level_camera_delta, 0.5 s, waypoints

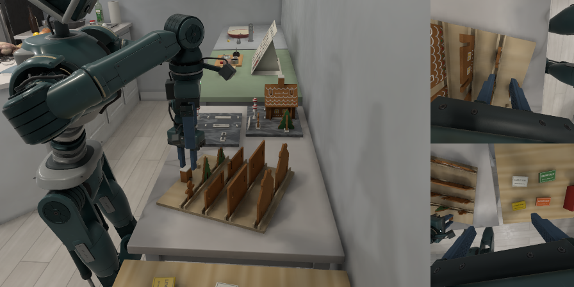R -65 337 722, 0 100 0, 2 0 -100, 110. L -110 596 1019, -1 100 0, -89 0 45, 30. Base. Camera 722, -2 46 89, 100 4 0

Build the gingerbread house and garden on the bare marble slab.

R500500500 L501520466500497499500 B500500500
